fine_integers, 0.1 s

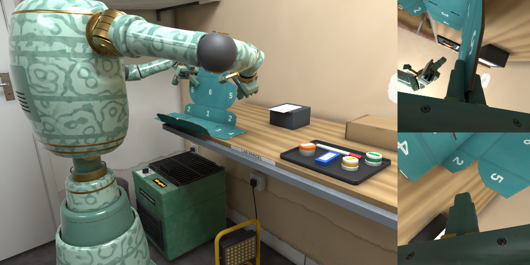R 506 -297 165, 42 57 -70, 7 75 65, 0. L 566 13 174, -10 -87 -49, 98 -1 -18, 2. Base. Camera -337 -1040 396, 61 73 -31, 75 -66 -5
50579,-29683,16491,3029,25741,9368,0,56595,1305,17389,15400,16940,-10901,241,0,0,0

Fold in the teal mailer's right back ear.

50432,-29699,13628,3028,25717,9358,8,57165,750,17049,16585,15743,-10305,0,-7,0,2
